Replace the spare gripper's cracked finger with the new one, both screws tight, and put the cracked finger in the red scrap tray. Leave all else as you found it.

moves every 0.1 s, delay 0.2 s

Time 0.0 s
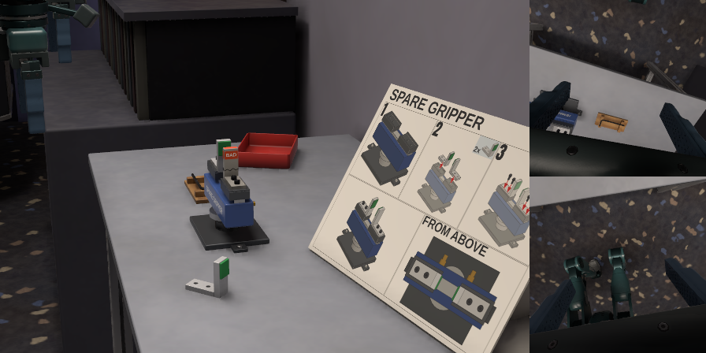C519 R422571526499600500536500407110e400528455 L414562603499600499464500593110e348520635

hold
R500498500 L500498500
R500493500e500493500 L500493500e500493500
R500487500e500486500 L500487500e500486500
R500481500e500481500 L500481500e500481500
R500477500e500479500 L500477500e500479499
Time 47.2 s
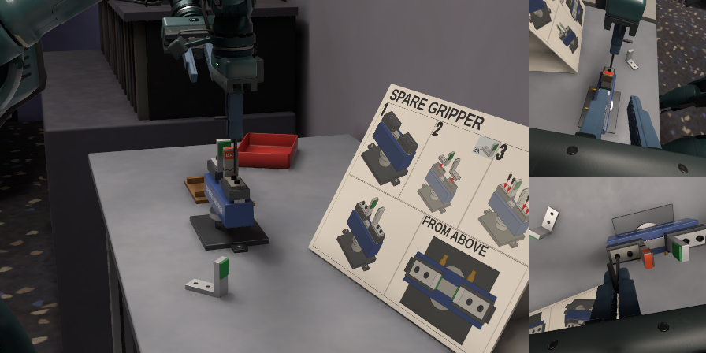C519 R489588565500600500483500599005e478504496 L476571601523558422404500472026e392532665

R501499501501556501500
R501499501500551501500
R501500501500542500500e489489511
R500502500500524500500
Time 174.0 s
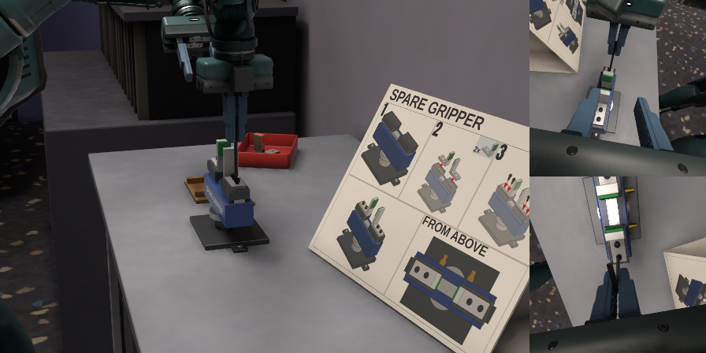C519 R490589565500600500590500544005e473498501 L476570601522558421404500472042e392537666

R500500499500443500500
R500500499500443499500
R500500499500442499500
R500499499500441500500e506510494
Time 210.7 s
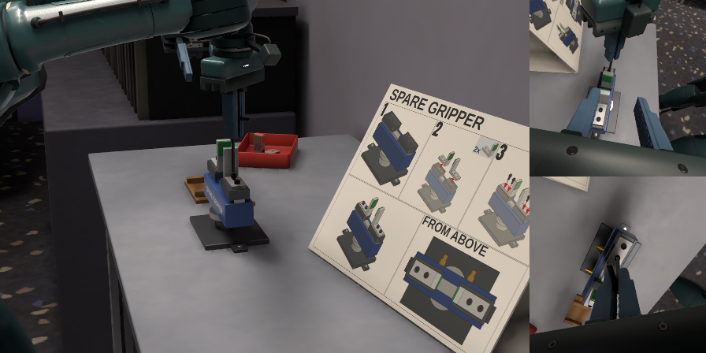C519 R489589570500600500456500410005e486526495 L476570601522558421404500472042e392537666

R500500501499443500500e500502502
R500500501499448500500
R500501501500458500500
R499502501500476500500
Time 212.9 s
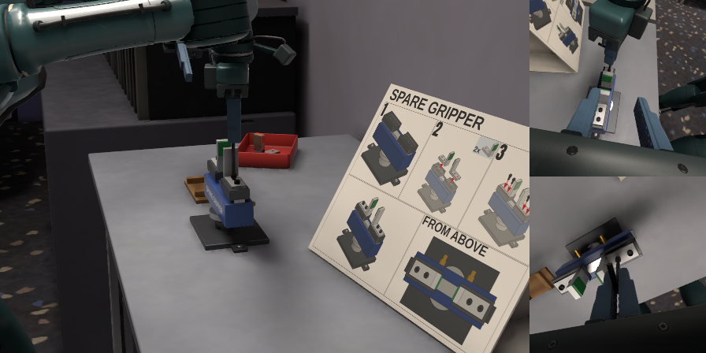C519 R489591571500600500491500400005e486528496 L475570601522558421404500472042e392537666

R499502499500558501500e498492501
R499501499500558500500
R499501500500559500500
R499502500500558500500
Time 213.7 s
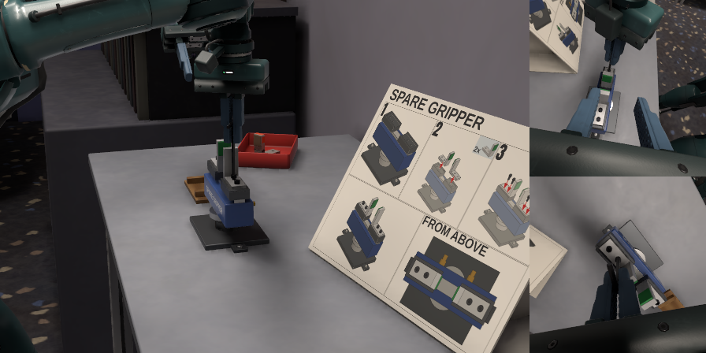C519 R488591570500600500404500529005e485523496 L475570601522558421404500472042e392537666

R500502501500558500500e497491503
R500502501501558500500
R500502501500558500500
R501502502500558500500
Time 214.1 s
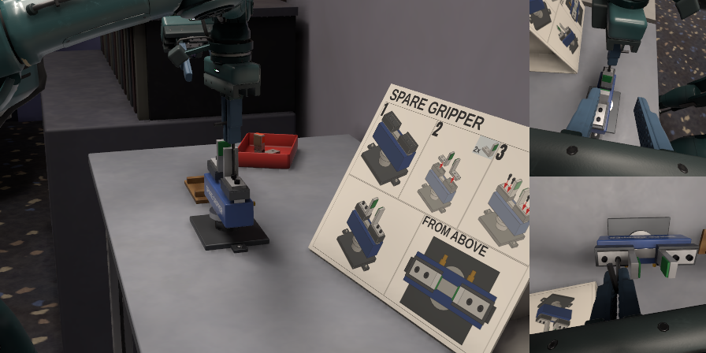C519 R488591571500600500463500593005e484519497 L475570601522558421404500472042e392537666

R501502501500558500500
R501502501500558500500e494487506
R501502501500558500500
R501502501500558500500
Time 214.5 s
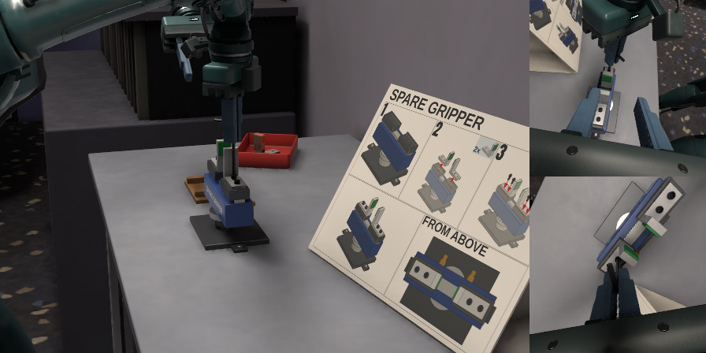C519 R488591571500600500539500592005e483516498 L475570601522558421404500472042e392537666

R501502500500554499500
R501502500500533500500
R501501500500512500500
hold
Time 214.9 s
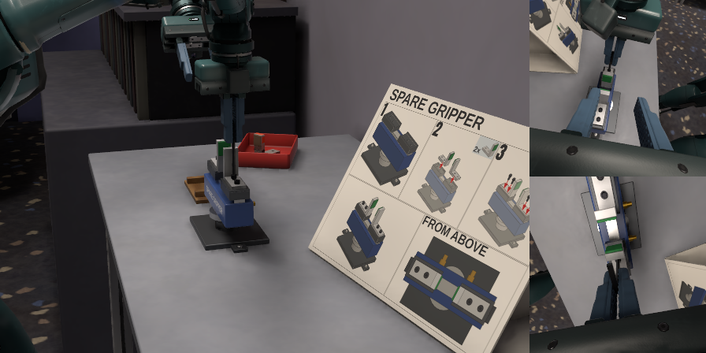C519 R488591571500600500597500525005e480510501 L475570601522558421404500472042e392537666

hold
R500498500500493500500
R500494500500484500500
R500494500500467500500
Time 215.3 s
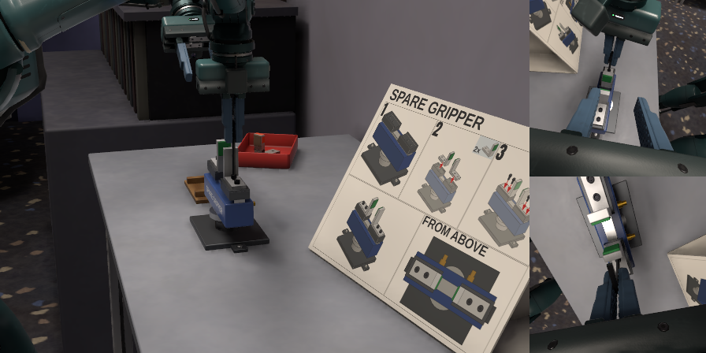C519 R488591571500600500598500521005e480510501 L476570601522558421404500472042e392537666

R500498499500451499500
R499500499500444499500
R499500500499443500500
R500500499499442500500
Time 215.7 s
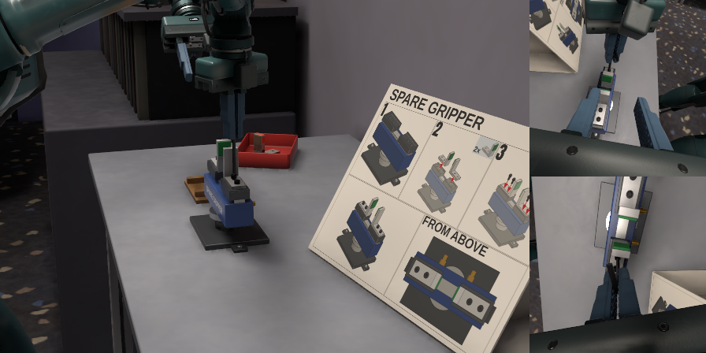C519 R488590571500600500570500571005e481512499 L476570601522558421404500472042e392537666

R500499499500441500500
R500499499500442500500
R500500499500442500500
R500501499500442500500
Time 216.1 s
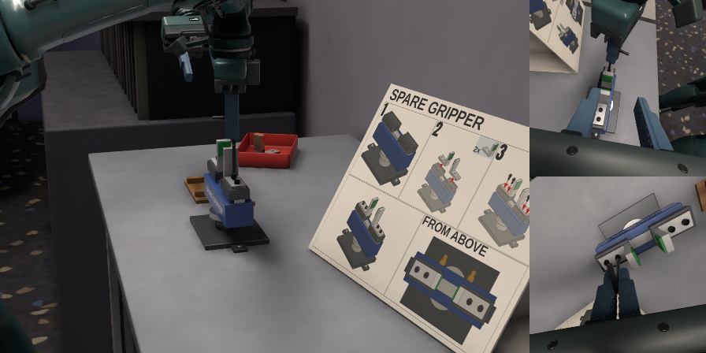C519 R488589571500600500488500599005e483516497 L476570601522558421404500472042e392537666

R500500499500441500500
R500499499500442500500
R500500499499442500500e501504499
R501500500499442500500
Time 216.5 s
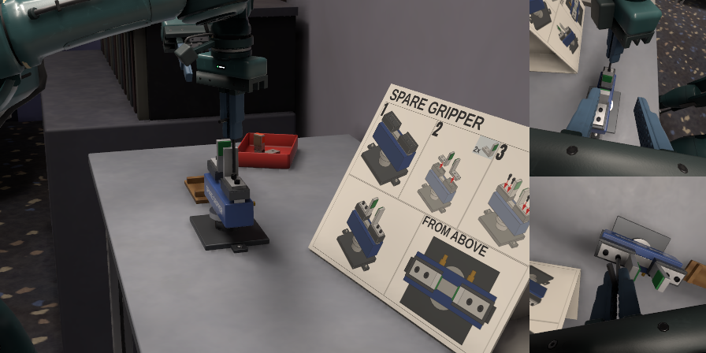C519 R488589570500600500415500553005e485521496 L476570601522558421404500472042e392537666

R501500500500441500500
R501500500500441500500
R501500500500442500500
R501500501500442500500
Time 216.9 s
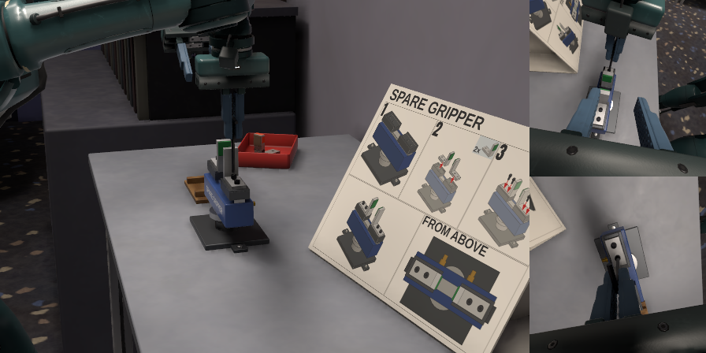C519 R488589570500600500402500478005e485524495 L476570601522558421404500472042e392537666

R501500501500442500500
R501500501499442500500
R501500501499442500500e500502501
R500500501500442500500
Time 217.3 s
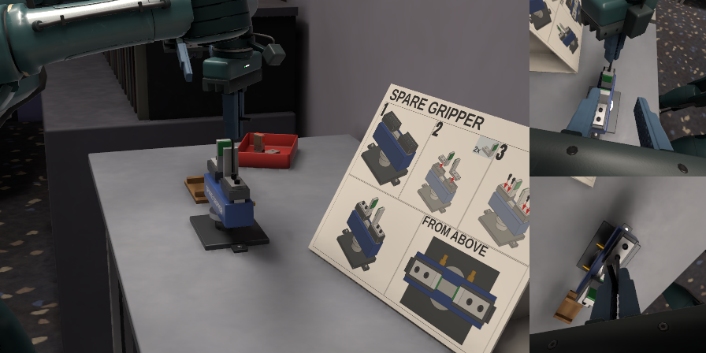C519 R489589570500600500466500406005e486527495 L476570601522558421404500472042e392537666

R499500501500443500500
R499500501500448500500
R500500501500457500500
R500502500499475500500
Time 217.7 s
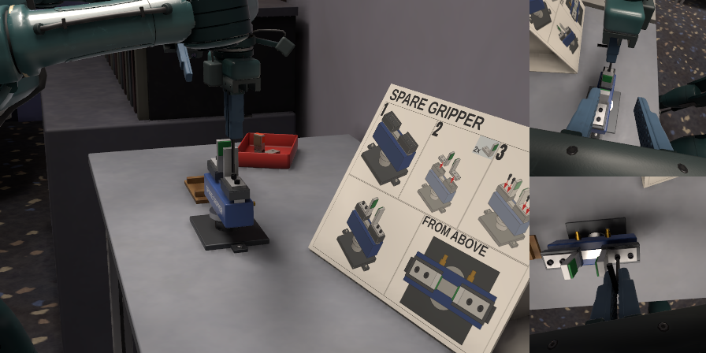C519 R489589571500600500550500413005e486529495 L476570601522558421404500472042e392537666

R500503500
R500502500500499500500
R500501500
hold
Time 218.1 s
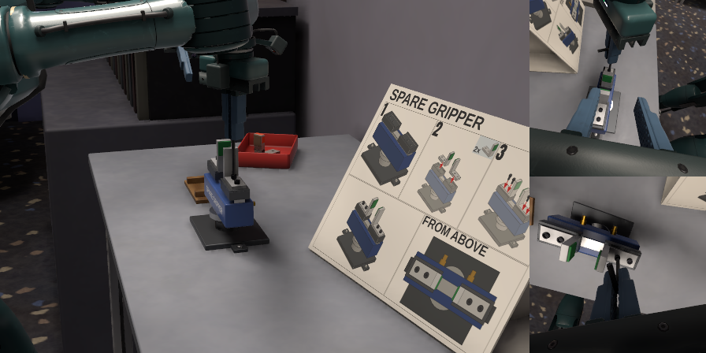C519 R489590571500600500574500433005e486530496 L476570601522558421404500472042e392537666

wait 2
R500501501
R500503501
R499505501
hold
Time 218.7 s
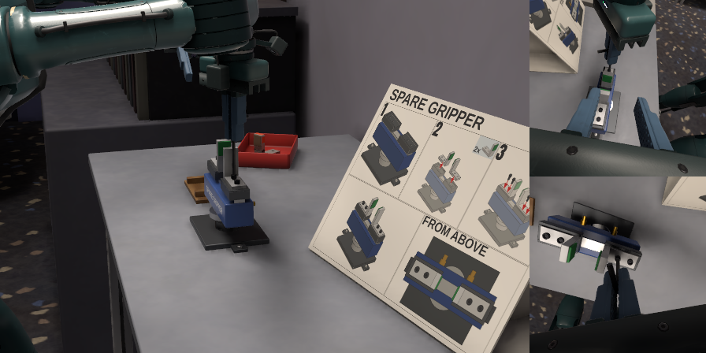C519 R489590571500600500574500433005e486530496 L476570601522558421404500472042e392537666

hold
R500501499500524500500
R500501499501549500500
R500501499501558500500
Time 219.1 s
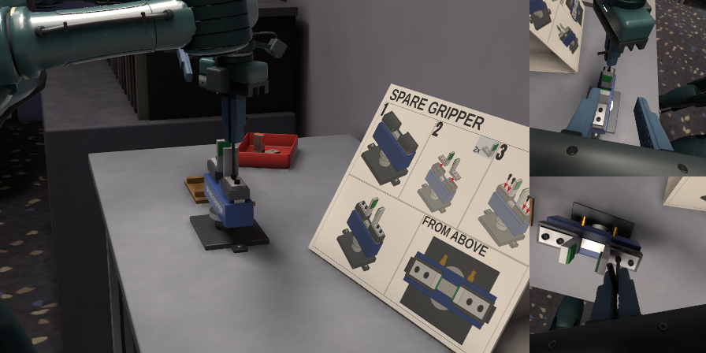C519 R489591571500600500571500429005e486531496 L476570601522558421404500472042e392537666

R500501499500557501500e499494500
R500501499500558501500
R499501499500558500500
R499501499501558500500
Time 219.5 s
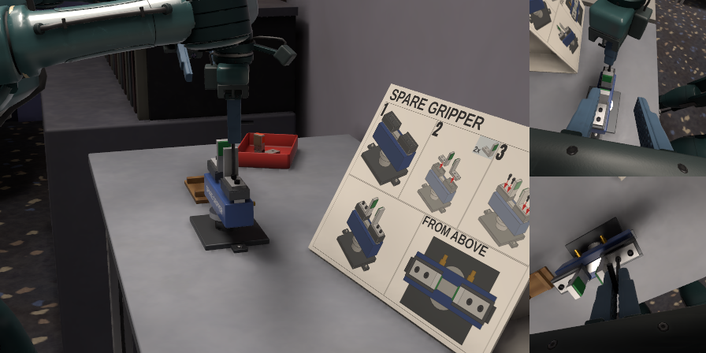C519 R489591571500600500502500400005e486529496 L476570601522558421404500472042e392537666

R499501499501558500500
R499501499500558500500
R499501500500558500500e498491502
R499501500500558500500
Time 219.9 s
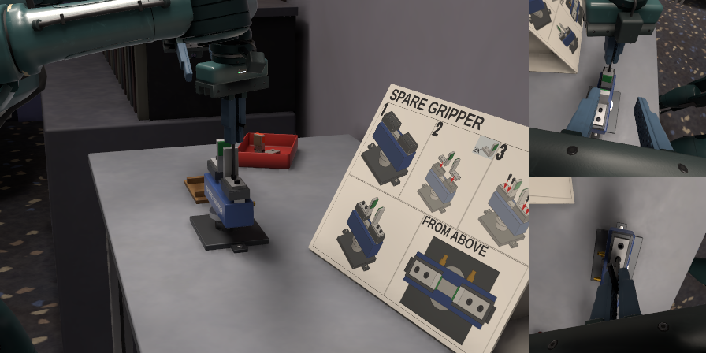C519 R489591570500600500417501444005e486527495 L476570601522558421404500472042e392537666

R499501500501558500500
R499501500501558500500
R499501501500557500500
R499501501500558500500
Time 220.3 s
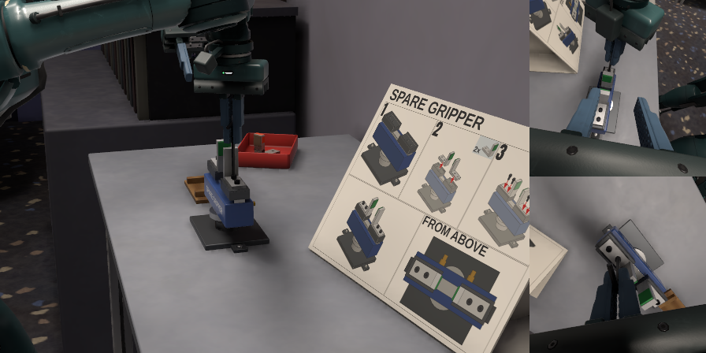C519 R488591570500600500404500529005e485524496 L476570601522558421404500472042e392537666

R499501501501558500500
R500501501501558500500e497491503
R500501501500558501500
R500501501500558501500
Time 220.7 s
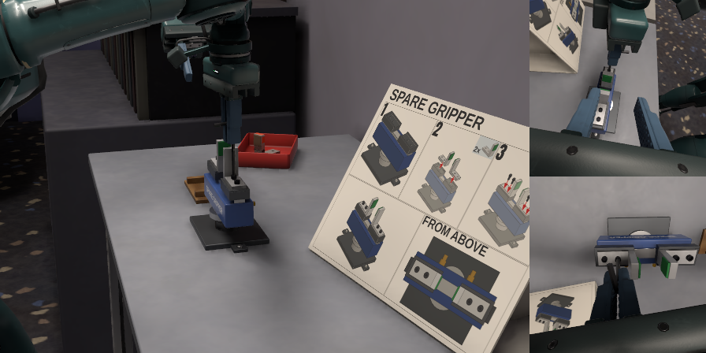C519 R488591571501600500463500593005e485521496 L476570601522558421404500472042e392537666

R500501501500557500500
R501501501500558500500
R501501501500559500500
R501501501500558500500e495489505
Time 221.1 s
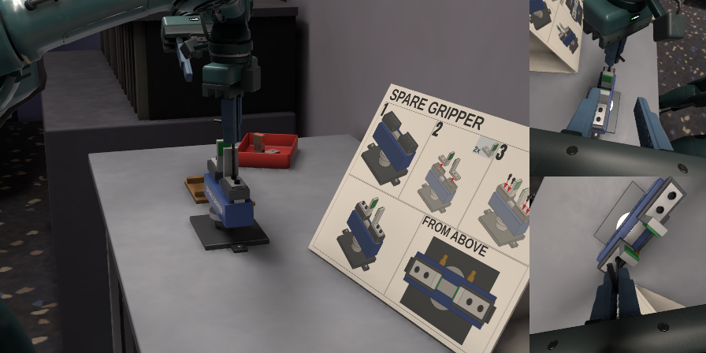C519 R488591571500600500548500588005e483517498 L476570601522558421404500472042e392537666

R501501501501554500500
R501501500500533500500
R501501500500511500500
hold
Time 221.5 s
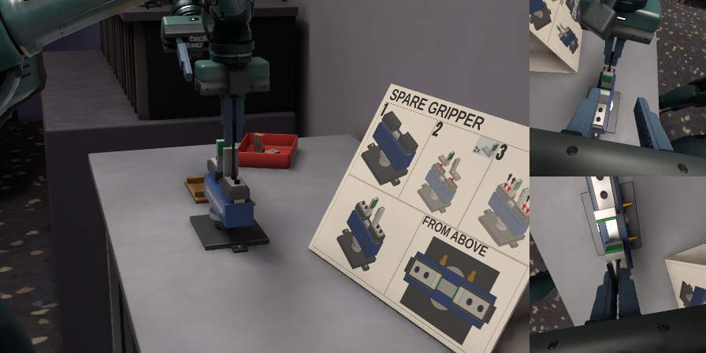C519 R488591571500600500597500524005e481513500 L475570601522558421404500472042e392537666

hold
R500498500500494500500
R500494500500485500500
R500494500500467500500
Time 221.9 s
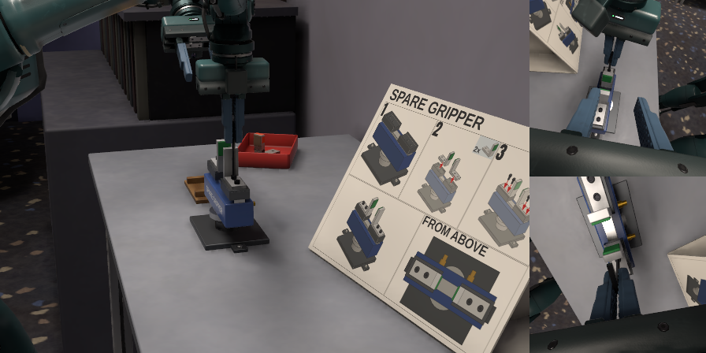C519 R488591571500600500598500522005e481512500 L476570601522558421404500472042e392537666

R499497500500450499500
R499500499500443499500
R499500499499442500500
R500500499499442500500
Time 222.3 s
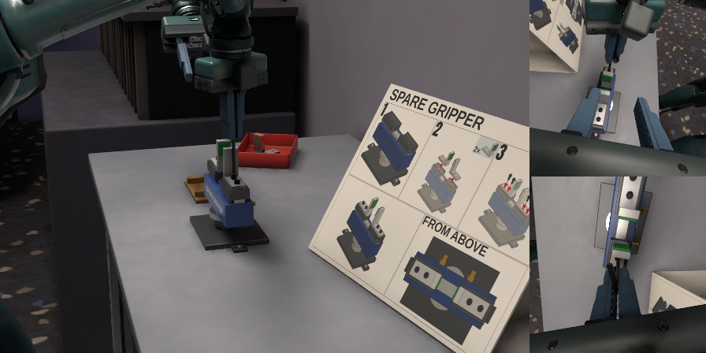C519 R488590571500600500570500571005e482514499 L476570601522558421404500472042e392537666

R500500499500442500500
R500500499500442500500
R500499499500442500500
R500499499500441500500
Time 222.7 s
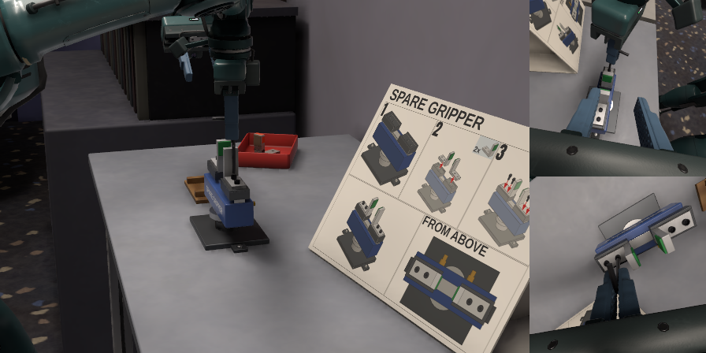C519 R488590571500600500489500599005e484519497 L476570601522558421404500472042e392537666

R500500499499442500500e501504499
R500500500500442500500
R501500500500442500500
R501500499500442500500
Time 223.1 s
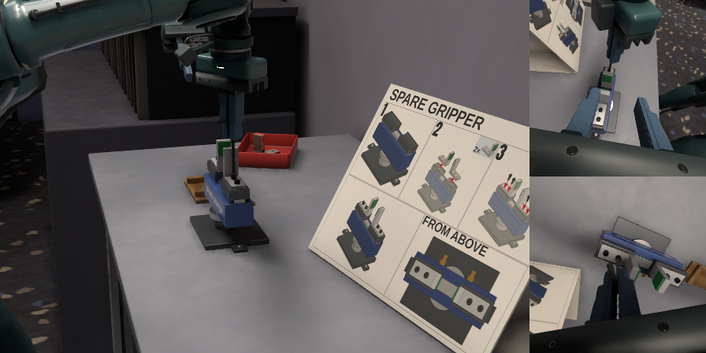C519 R488589570500600500422500562005e485522496 L476570601522558421404500472042e392537666

R501500500500442500500
R501500500500442500500
R501500500499442500500
R501500500499441500500
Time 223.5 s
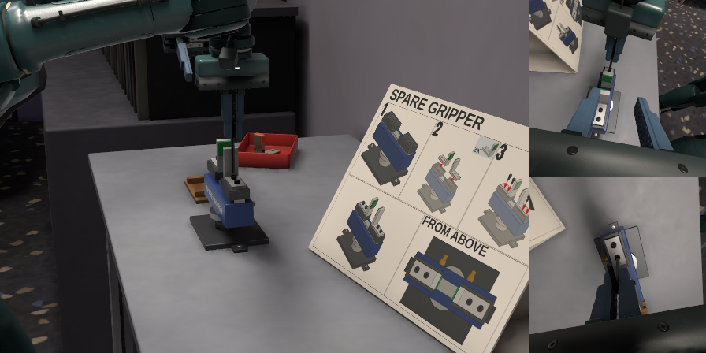C519 R488589570500600500405500468005e486525495 L476570601522558421404500472042e392537666

R501500501500441500500
R501500501500442500500e500501500
R500500501500442500500
R499499501500442500500
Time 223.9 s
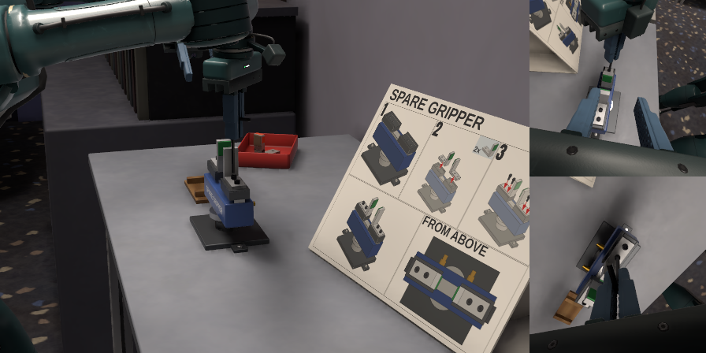C519 R489589570500600500456500410005e486528495 L476570601522558421404500472042e392537666

R500500501499443500500
R500500501499449500500
R500501501500457500500
R500502501500475500500
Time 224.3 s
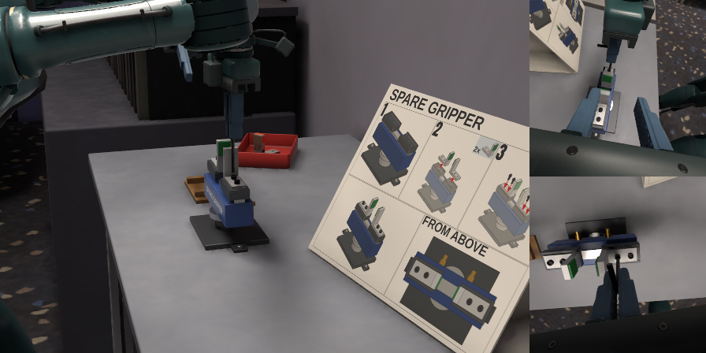C519 R489589571500600500550500413005e486529496 L476570601522558421404500472042e392537666

R500503500500492500500
hold
hold
hold
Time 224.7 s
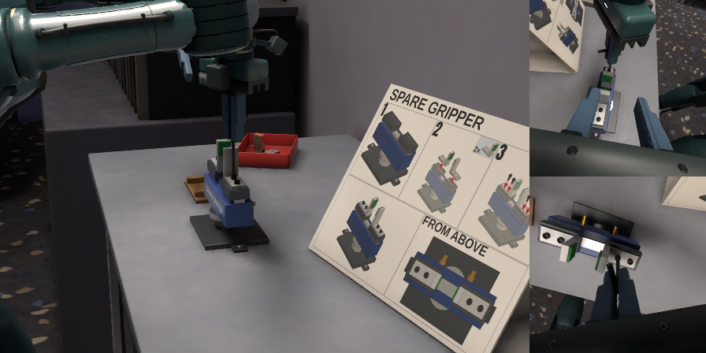C519 R489590571500600500574500433005e486531496 L476570601522558421404500472042e392537666

R500500500
R500501501
R500503501
R500505500
R500504500500499500500
hold
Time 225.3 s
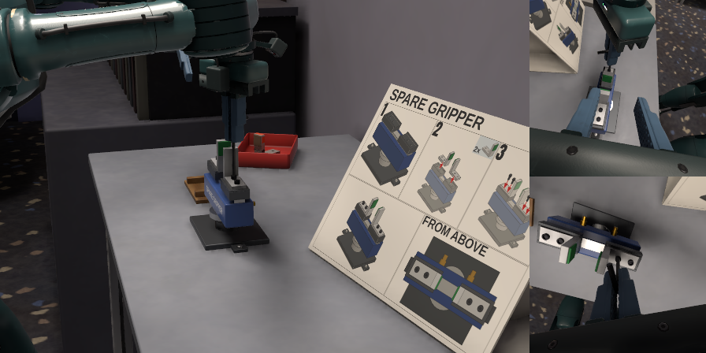C519 R489591571500600500574500433005e486531496 L476570601522558421404500472042e392537666

R500501500500500500500
hold
R500501500500504500500
R500501499500525500500
R500501499500547500500
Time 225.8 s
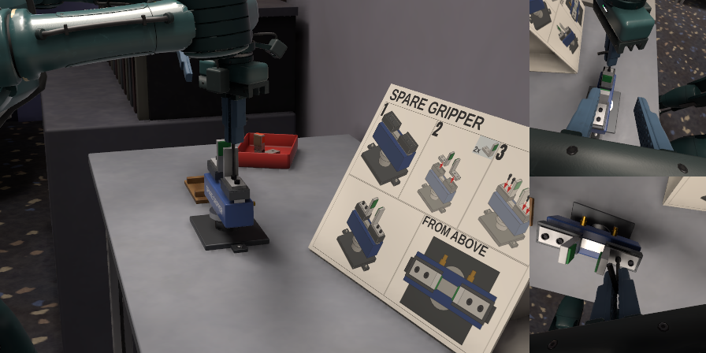C519 R489591571500600500574500433005e487531496 L476570601522558421404500472042e392537666

R500501499500556500500
R500501499501557500500e500495498
R500501499501558500500
R499502499501558500500
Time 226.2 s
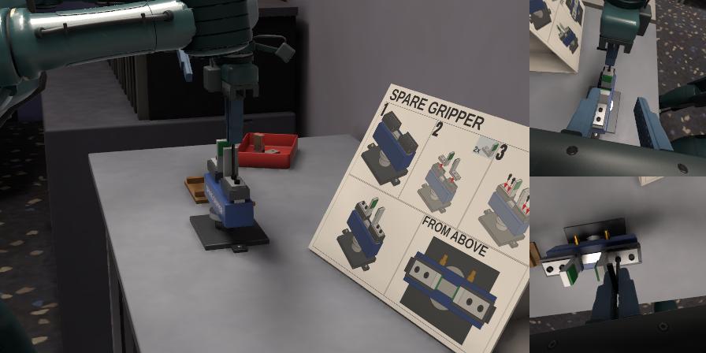C519 R489591571500600500535500406005e486531496 L476570601522558421404500472042e392537666

R499502499500558501500
R499502499500558501500e499494500
R499502499500559500500
R498502500500558500500
